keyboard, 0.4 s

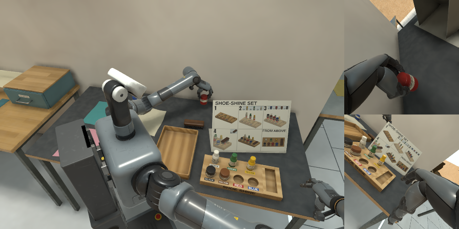R 511 819 411, 1 98 17, 7 -17 98, 96, tips 17 -13 122, 29 106 123, 6 107 125, -18 107 121. L 189 877 1182, 0 99 15, -100 0 -4, 39, tips 17 -19 124, 26 -74 125, 6 -73 125, -13 -42 57. Base. Camera 994, -2 66 75, 100 3 0

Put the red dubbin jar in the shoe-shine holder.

L> a40 r21 s61 q4 x14 ring 0 -1 -1
